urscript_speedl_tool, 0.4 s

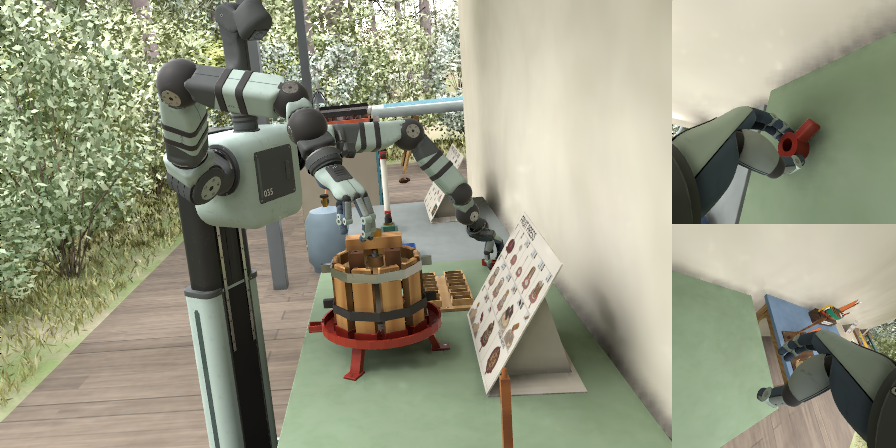R 2 298 1139, 1 100 0, 55 0 -83, 53, tips 13 6 104, 20 72 105, 6 72 105, -8 34 55. L 416 665 2006, 0 100 0, -76 0 -65, 26, tips 12 -19 104, 20 -58 105, 5 -58 105, -8 -34 53. Base. Camera 686, -2 24 97, 99 10 0

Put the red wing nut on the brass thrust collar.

speedl(in_tool([0.000, 0.000, 0.000, 0.00, 0.00, 0.00]), a=5) # right
rq_move(87) # right
set_thumb([0.000, 0.000, 0.000]) # right
set_index([0.000, 0.000, 0.000]) # right
set_middle([0.000, 0.000, 0.000]) # right
set_ring([0.000, 0.000, 0.000]) # right
speedl(in_tool([0.001, -0.001, -0.013, 0.01, 0.00, 0.01]), a=5) # left
rq_move(221) # left
set_thumb([0.000, 0.011, 0.005]) # left
set_index([-0.001, -0.005, 0.002]) # left
set_middle([0.000, -0.005, 0.005]) # left
set_ring([0.000, 0.000, -0.006]) # left
set_base([0.000, 0.000, 0.000])
